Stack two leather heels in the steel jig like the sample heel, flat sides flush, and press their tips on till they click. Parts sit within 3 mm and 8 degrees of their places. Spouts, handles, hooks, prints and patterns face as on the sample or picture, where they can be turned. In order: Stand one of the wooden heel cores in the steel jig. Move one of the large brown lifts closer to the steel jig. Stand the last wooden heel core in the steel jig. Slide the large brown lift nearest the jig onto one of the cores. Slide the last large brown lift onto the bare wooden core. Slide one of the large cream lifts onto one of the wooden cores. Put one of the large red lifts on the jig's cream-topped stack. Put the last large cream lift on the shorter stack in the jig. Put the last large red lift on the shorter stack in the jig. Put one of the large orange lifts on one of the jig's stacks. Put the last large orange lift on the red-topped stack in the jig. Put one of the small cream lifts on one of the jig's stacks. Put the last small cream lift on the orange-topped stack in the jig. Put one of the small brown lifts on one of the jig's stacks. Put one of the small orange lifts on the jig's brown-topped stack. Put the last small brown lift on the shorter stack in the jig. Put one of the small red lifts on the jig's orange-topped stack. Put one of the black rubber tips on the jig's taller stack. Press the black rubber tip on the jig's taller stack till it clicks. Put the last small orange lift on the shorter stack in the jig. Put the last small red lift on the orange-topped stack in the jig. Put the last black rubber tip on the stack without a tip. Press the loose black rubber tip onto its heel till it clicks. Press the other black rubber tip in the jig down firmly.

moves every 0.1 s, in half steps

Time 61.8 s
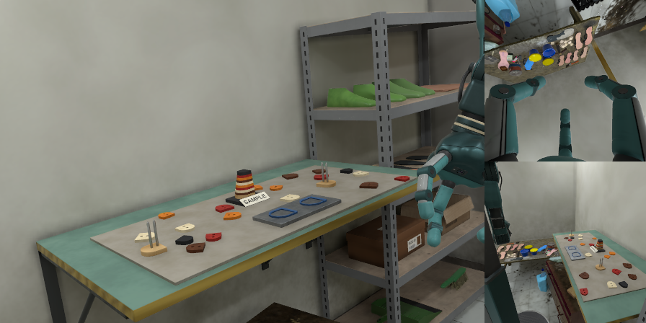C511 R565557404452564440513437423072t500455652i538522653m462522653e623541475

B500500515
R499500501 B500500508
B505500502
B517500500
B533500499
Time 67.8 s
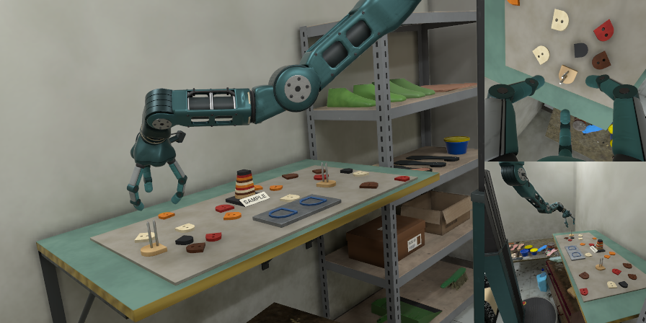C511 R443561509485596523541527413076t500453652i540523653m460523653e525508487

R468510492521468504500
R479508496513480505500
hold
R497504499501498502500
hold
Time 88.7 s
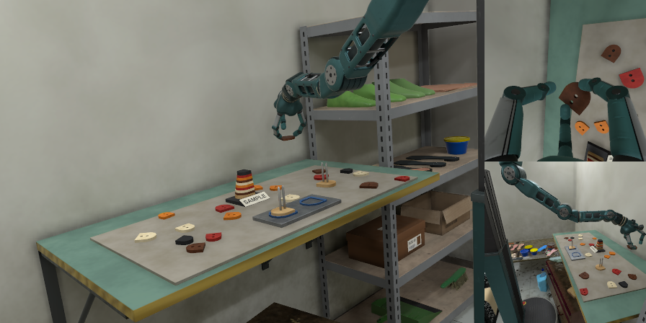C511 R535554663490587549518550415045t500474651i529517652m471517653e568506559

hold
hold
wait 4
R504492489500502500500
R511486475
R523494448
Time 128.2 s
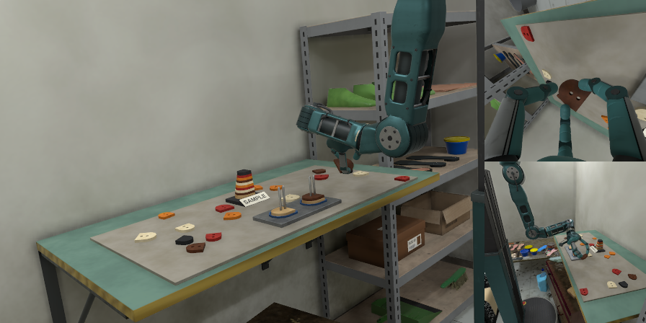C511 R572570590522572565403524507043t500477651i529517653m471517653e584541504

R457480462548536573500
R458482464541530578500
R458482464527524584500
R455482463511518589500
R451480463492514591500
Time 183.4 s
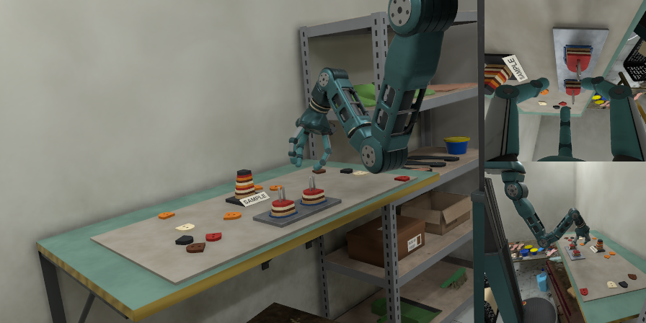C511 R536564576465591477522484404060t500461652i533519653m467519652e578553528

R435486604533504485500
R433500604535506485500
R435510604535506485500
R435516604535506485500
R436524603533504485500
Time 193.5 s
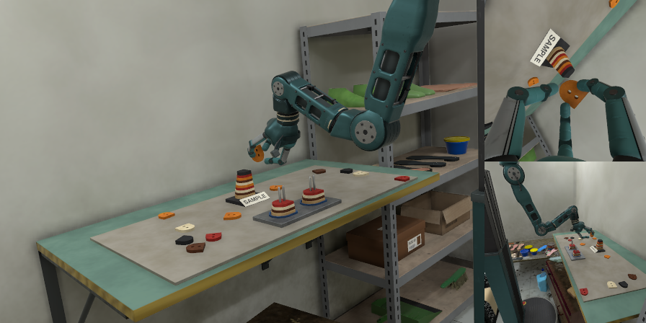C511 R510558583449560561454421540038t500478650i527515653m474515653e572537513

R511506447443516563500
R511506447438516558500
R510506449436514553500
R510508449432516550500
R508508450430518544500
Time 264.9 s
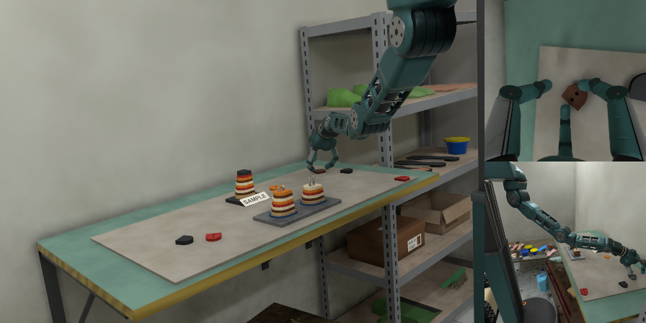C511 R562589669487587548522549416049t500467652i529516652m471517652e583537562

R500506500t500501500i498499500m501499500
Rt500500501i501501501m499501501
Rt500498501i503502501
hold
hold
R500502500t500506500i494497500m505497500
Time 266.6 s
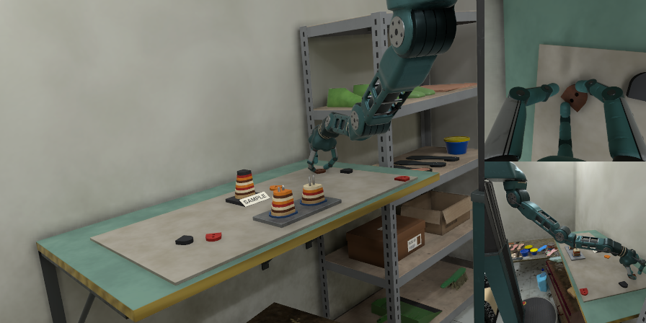C511 R562588668486587547524549417035t500480651i524514653m476514653e583537562

R487468462501466502500
R476476432500444500500
R470484413500426500500
R464490404501416502500
R463494403501412502500
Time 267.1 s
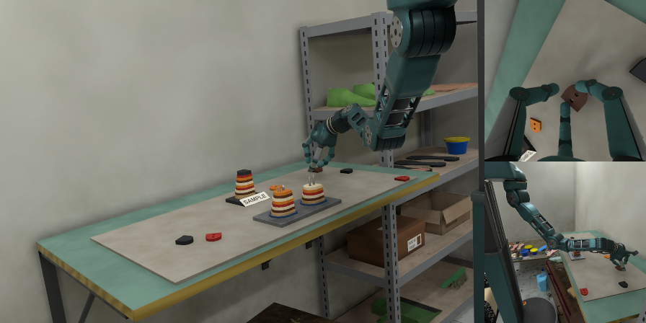C511 R554584648462587532566550444034t500480651i524514653m476514653e590547554

R463500403501410502500
R463504403498412501500
R462506405498414501500
R466508414498424501500
R471508430496436502500
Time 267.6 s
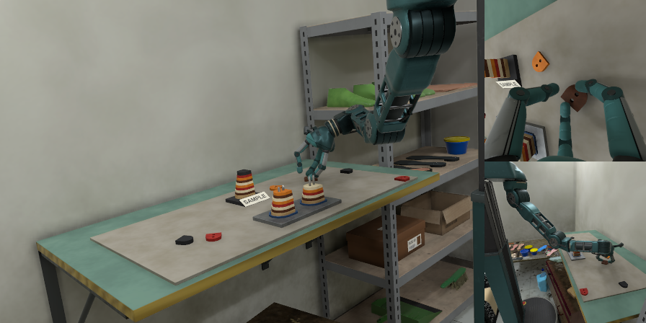C511 R544585623450587499587550504034t500480651i524514653m476514653e591544557

R480510450496454500500
R487510471498472501500
R493506485
hold
hold
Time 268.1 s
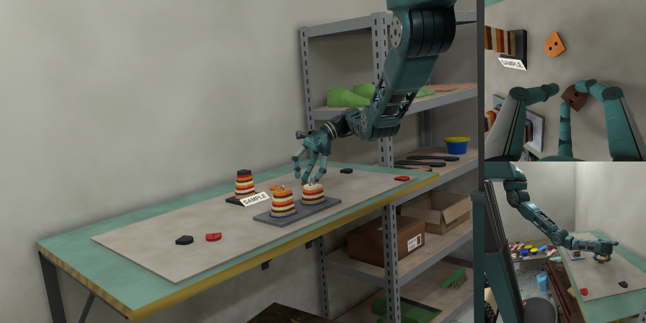C511 R542587617451586490584550518034t500480651i524514653m476514653e589540560

R500500500
hold
hold
R500500500
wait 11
R497502499499496494500
R495506498500492491500
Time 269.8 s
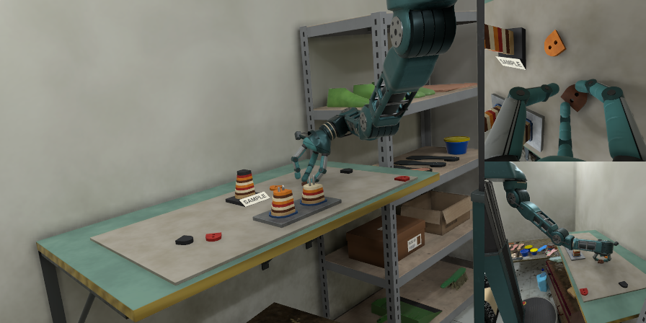C511 R542587617453588488585548520034t500480651i524514653m476514653e589539561

R496508500499494494500
R498512501
R500512500
R500510500
R500506500
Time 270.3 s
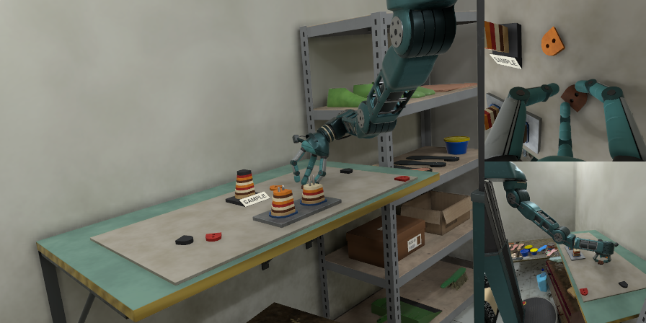C511 R541589617455588487586547521034t500480651i524514653m475514653e587537563

hold
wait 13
Rt500499500i493496497m508495497
R500502500t500493501i499499498m503498498
R500500500t500487501i505503499m496502499
R500498500t500487501i507504500m494503499
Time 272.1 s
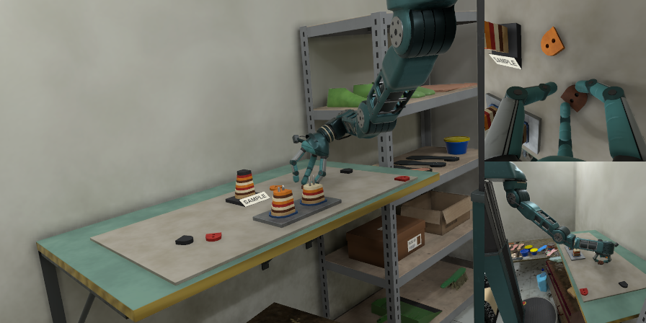C511 R541590617455588487586547521039t500473652i525514652m475514652e587537563

R500496500t500491501i507504501m493504500
R499494498i504502501m496502501
hold
hold
hold
hold
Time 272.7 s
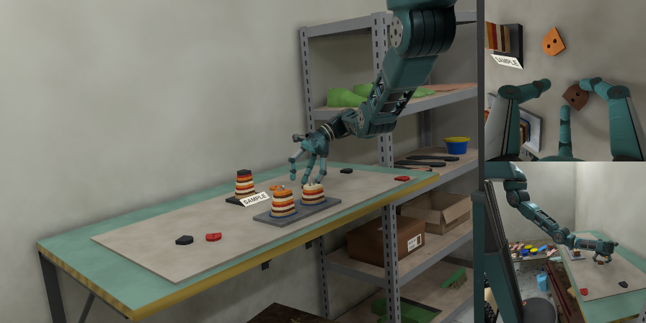C511 R541589616455588487586547521055t500465652i531518653m469518653e587537562

R501490502e500492500
R500476500e500476500
R500460500e499464498
R501448497e501462497
R502450499e501462497
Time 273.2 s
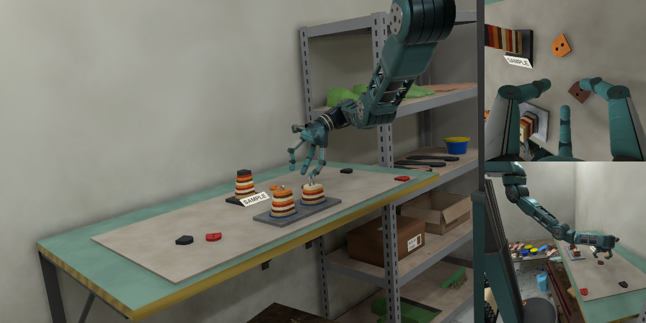C511 R541581617455588487586547521055t500465652i531518653m469518653e588531562

R500460500e500460500
R500464500e500460500
R500462500e499460498
R500462500e500460500
R500474500e498458501
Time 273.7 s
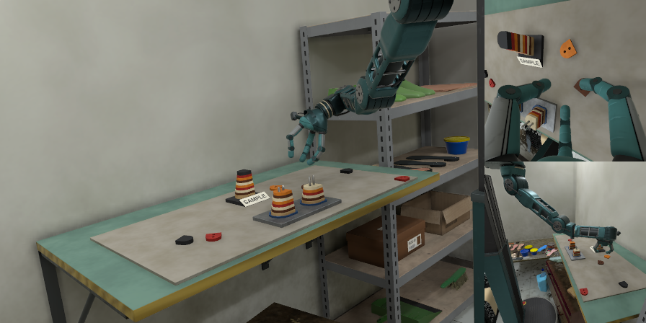C511 R541569617455588487586547521055t500465652i531518653m469518653e588520562

Re498474501
R500498500
hold
hold
hold
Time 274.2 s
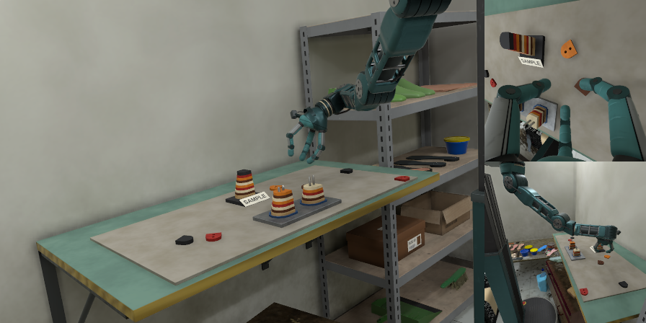C511 R541569617455588487586547521055t500465652i531518653m469518653e588517562

R499498498509492500500
R499498498520482500500
R501500497537468499500
R501502497553456496500
R500504496567452492500
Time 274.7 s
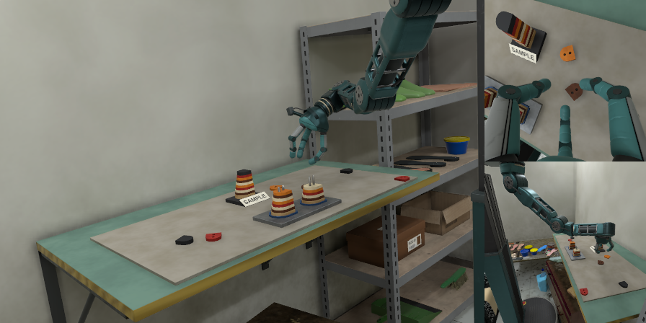C511 R542569617458590505576533556055t500465652i531518653m469518653e586521559

R500506496573454487500
R501508493577460481500
R501506493576464475500
R500508496570466465500
R499508498561470451500
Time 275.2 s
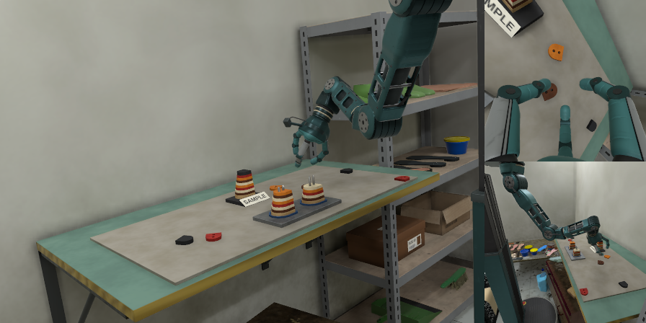C511 R542571617469581550550469581055t500464652i531518653m469518653e583537542

R498510501551470438500
R498512501543470430500
R500514500536470429500
R502514499531466427500
R503512501518460426500
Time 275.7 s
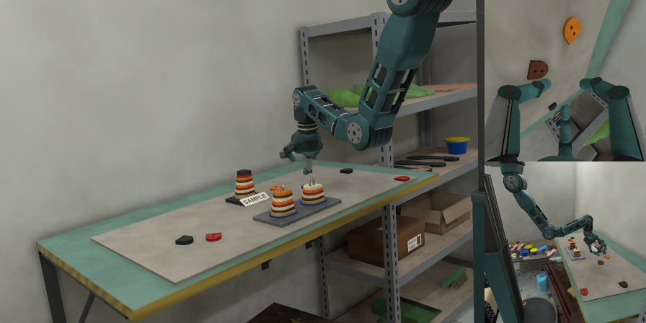C511 R543574617497569573490427568055t500464652i531518653m469518653e573541532

R503514501505454428500
R503514503499448433500
R505516502492442438500
R504516505481434447500
R504516505472432458500
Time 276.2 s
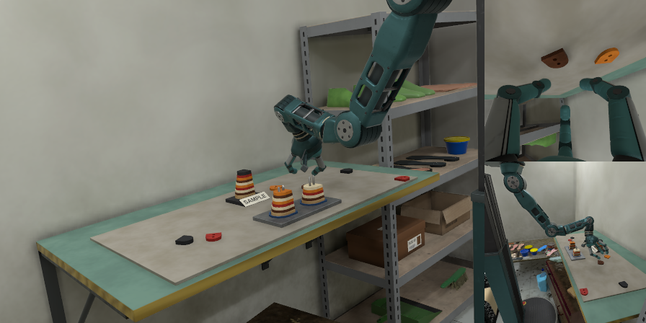C511 R544578618499573569428452550055t500464652i531518653m469518653e567538532

R506518504471438469500
R505518502474450481500
R503516501480466489500
R500514500487482495500
R500508500493494499500
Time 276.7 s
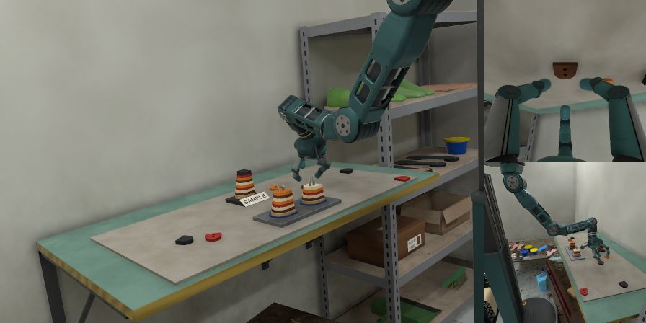C511 R544583618489586549406475523055t500464652i531518653m469518653e567536537

hold
R500500500500500500500
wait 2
R500514500500502500500t500501499i498499499m502499499
R500528500t500505499i494496498m507496498
R501528502499502498500t500502500i498499500m503499500
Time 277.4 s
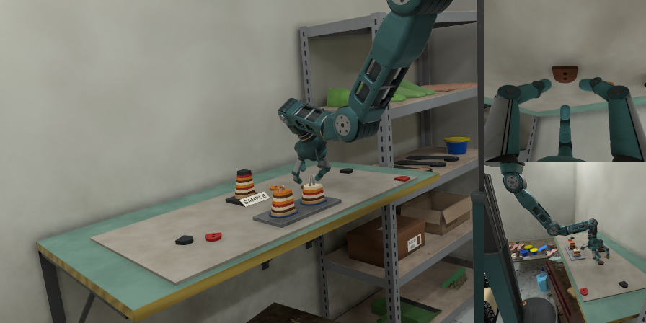C511 R544586618489587549406475524051t500466652i529517652m471517652e567536537

R501520502i498499500m502499500
R498512501t500504499i495497499m505497499
R499508498t500501500i499500500m501499500
Rt500504499i495497499m505497499
Rt500499501i503502501m497502501
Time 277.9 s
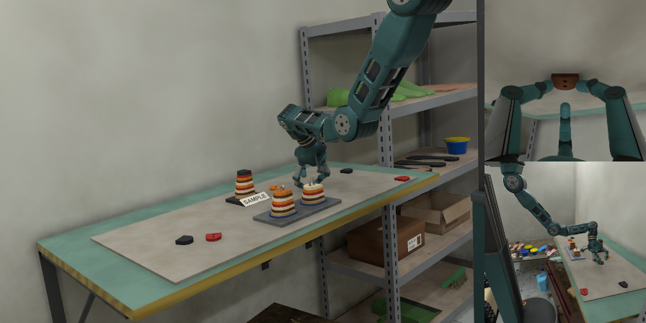C511 R544589618490587549406475525041t500470652i525514651m476514652e567535537

hold
Rt500498501i503502501
Rt500502500i498499500m502499500
R500502500t500508500i492496500m508495500
R500504500t500504500i498499500m502499500
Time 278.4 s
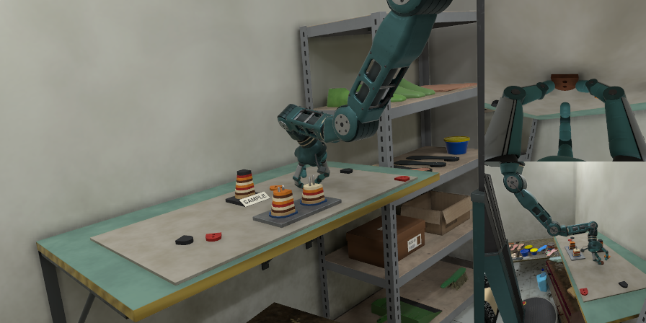C511 R544590618490587549406475525038t500473652i524514652m477513653e567535537

Rt500504499i495497498m505497498
Rt500504498i493496497m505497497
Rt500503499i495497498m504498498
Ri494496498m503498499
Rt500504499
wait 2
R500498500
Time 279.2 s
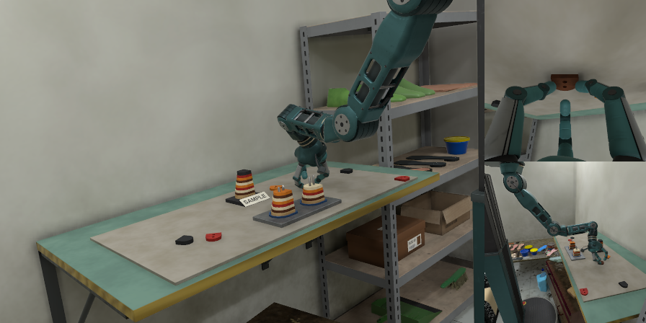C511 R544590618490587549406475525033t500474652i524514652m482510650e567535537

R501484497500496500500
R501466493501490502500
R499450474501468502500
R499442452500442500500
R500446436500426500500
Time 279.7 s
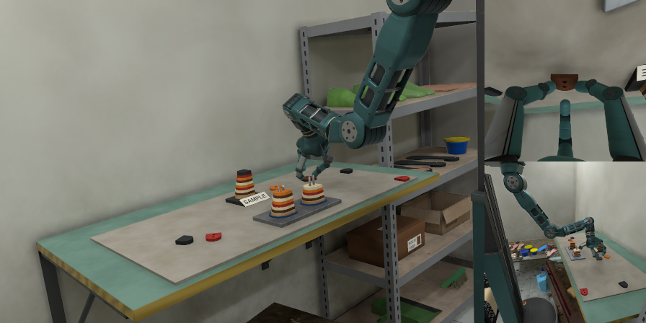C511 R544580613479587545403475502033t500473652i524514652m483510650e571540531

R499454435500420500500
R498462435502418499500
R496468436500418500500
R496472436500418500500
R496472436500418500500
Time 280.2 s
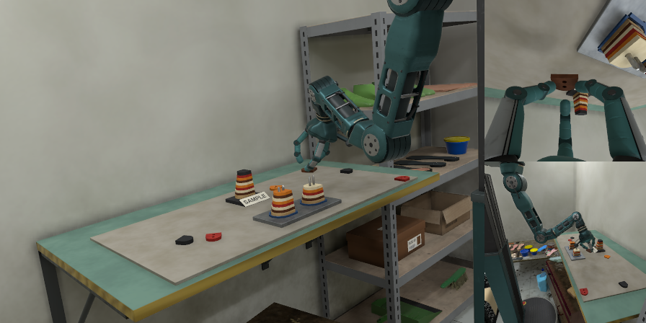C511 R542570594454587519427475436033t500473652i524514652m483510650e581547520

R496476436500416500500
R495478434500416500500
R495482434500418500500
R495486439500420500500
R493494446500430500500
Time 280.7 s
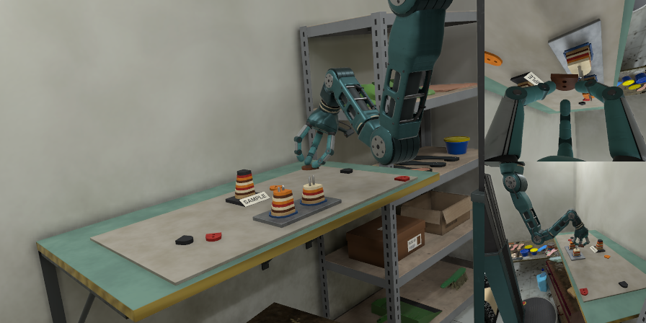C511 R541564576453587483490476404033t500473652i524514652m483510650e584548518

R496498456500442500500
R497506469498460501500
R499510483498478501500
R499508492
R499504498500498500500
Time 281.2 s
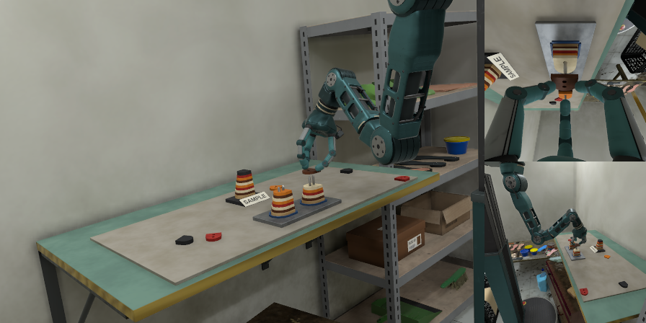C511 R540566568461587468522475406033t500473652i524514652m483510650e584548518

hold
hold
hold
R502502499502500499500
R505506498504498500500
R504510498
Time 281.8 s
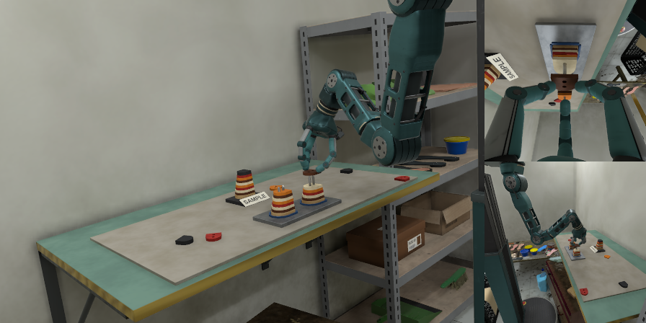C511 R541567568461587470523477405033t500473652i524514652m483510650e585548517

R502512499
R500514500
R500518500
R500528500
R500534500
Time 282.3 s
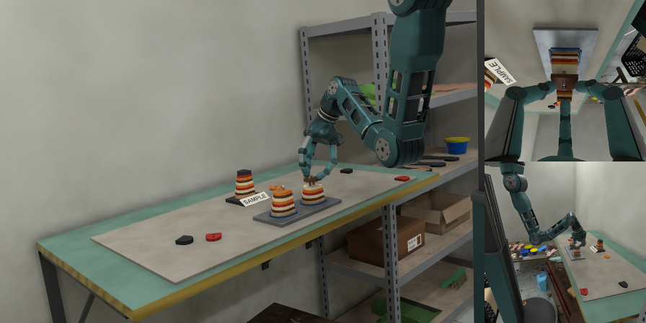C511 R541572568461587470523477405033t500473652i524514652m483510650e586549515

R500526500
R500512500502500499500
R500504500
hold
hold
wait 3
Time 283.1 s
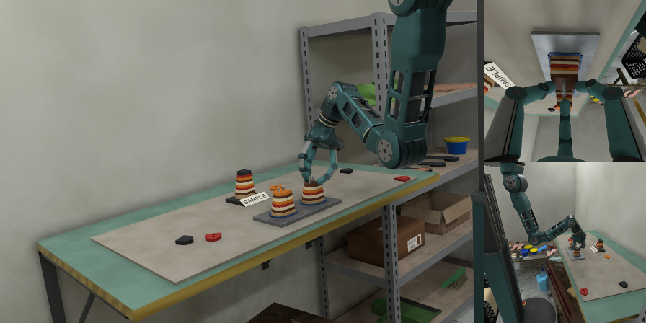C511 R541575568462587470523478405033t500473652i524514652m483510650e586550513

Rt500503498i495497498m499501500
R500498500t500499499i500500499m494503501
Rt500494500i504503500m489506502
R501494502t500493501i506504501m489506503
R509482505502504499500m492505502
R522472510505510498500
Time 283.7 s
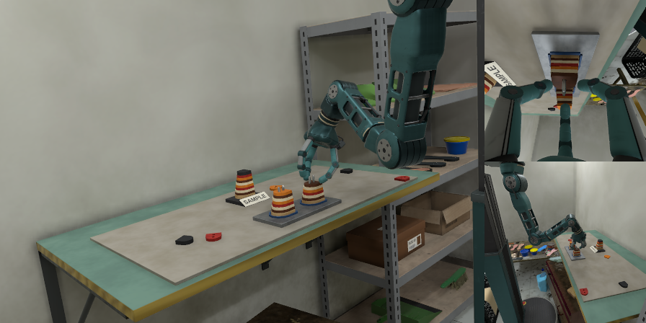C511 R542573569462588471522478405049t500467653i528516653m472516653e586550513

R553474525515524493500
R584484541523538488500
R602494551528548483500
R607502553528552479500
R608508555526552475500
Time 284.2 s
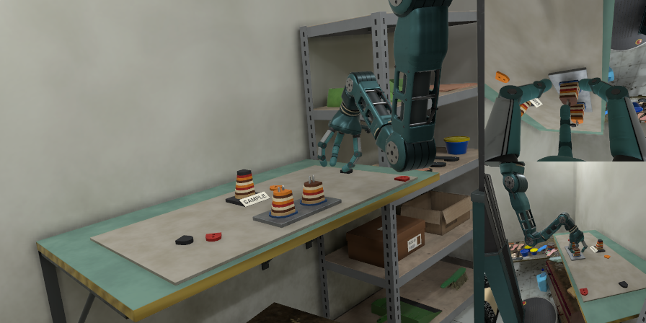C511 R560569579466594498491494401052t500466653i529517653m470517653e590551508

R606510556525552473500
R604514557523552472500
R605516558520552471500
R605520558518552468500
R605522558516552467500
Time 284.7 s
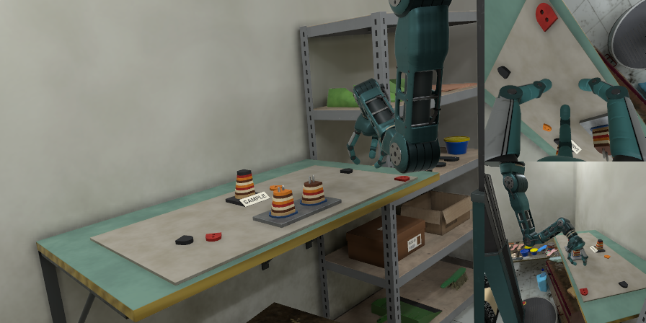C511 R592573596500596529445524420052t500466653i529517653m470517653e591551506

R603526559513550466500
R600528558511550465500
R586530551506542469500
R567530542505534476500
R543528527503522483500
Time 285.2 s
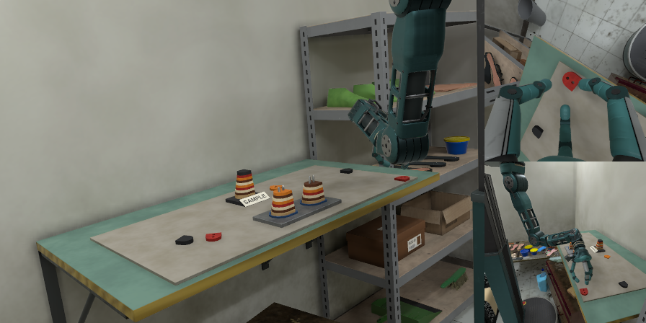C511 R617580610537589528428546449052t500466653i529517653m470517653e590548519

R521522513502512490500
R508512503
hold
hold
hold
hold
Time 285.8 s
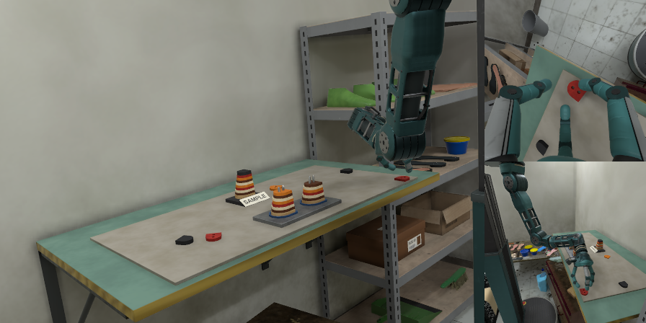C511 R621583611542587527427550453052t500466653i529517653m470517653e590547522

R500516500t500502499i498499499m502499499
R502530499t500506498i493496498m507496498
R501530497t500502500i498499500m502499500
R500520500t500503499i495497499m504497499
R500512500t500499501i502501501m499501501
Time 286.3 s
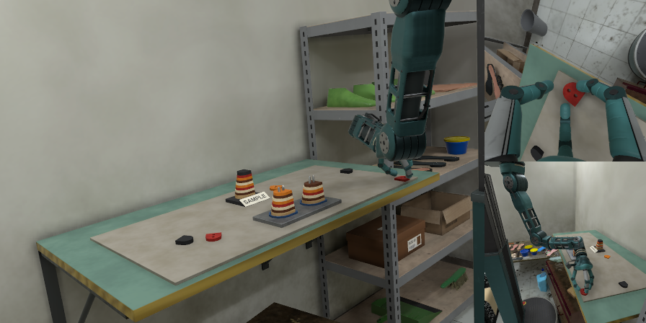C511 R621588611542587527427550453044t500469652i526515652m474515652e590547522

R500508500
hold
hold
hold
R500502500t500506500i495497500m505497500
Rt500511500i490494500m510494500
